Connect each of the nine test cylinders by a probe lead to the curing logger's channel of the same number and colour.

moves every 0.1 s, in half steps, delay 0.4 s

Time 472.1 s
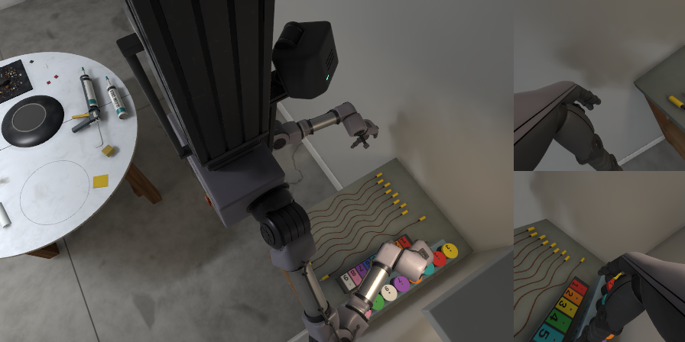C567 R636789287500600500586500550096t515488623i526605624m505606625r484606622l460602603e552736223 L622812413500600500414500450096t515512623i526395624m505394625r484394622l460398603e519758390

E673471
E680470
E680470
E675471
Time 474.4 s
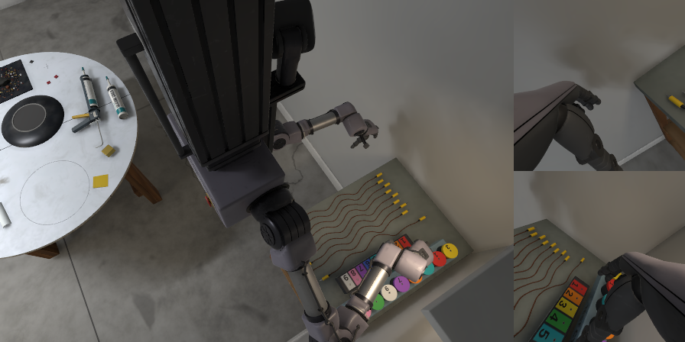C567 R637789288500600500586500551096t515488623i526605624m505606625r484606622l460602603e552736224 L621812414500600500414500449096t515512623i526395624m505394625r484394622l460398603e518758391

B504505537
B504507543
B505508548
B505508554
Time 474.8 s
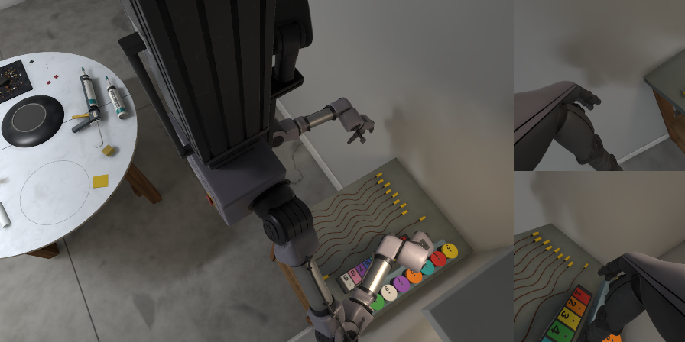C567 R640789301500600500582500557096t515488623i526605624m505606625r484606622l460602603e560736231 L616812425500600500418500443096t515512623i526395624m505394625r484394622l460398603e515758395

B506508558
B506509563
B507510569
B507511572
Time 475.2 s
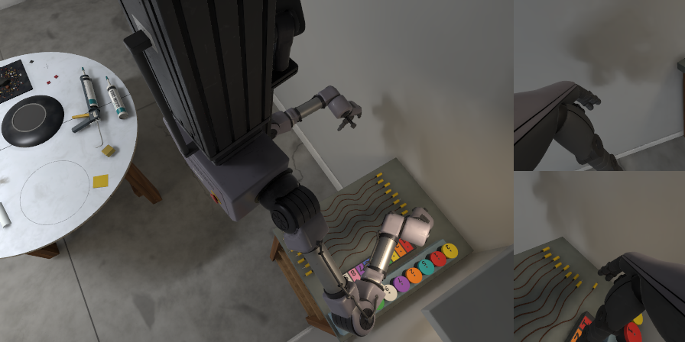C567 R642790323500600500575500566096t515488623i526605624m505606625r484606622l460602603e574736246 L603812444500600500425500434096t515512623i526395624m505394625r484394622l460398603e506758402

B507511574
B507512578
B508512580
B508512582
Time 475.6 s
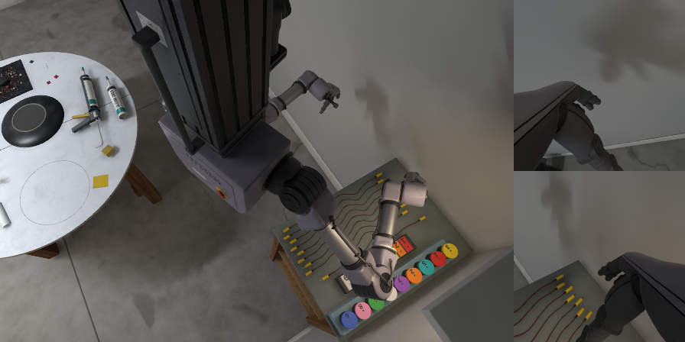C567 R642789359500600500561500579096t515488623i526605624m505606625r484606622l460602603e589736271 L580812470500600500439500421096t515512623i526395624m505394625r484394622l460398603e492758410

B508513586
B508513587
B508513587
B509513588
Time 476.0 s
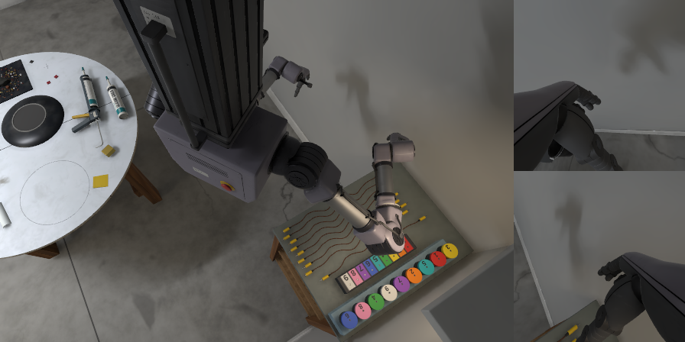C567 R630789405500600500538500592096t515488623i526605624m505606625r484606622l460602603e601736303 L541812497500600500462500408096t515512623i526395624m505394625r484394622l460398603e474758416

B509513586
B508513586
B508513587
B508513585
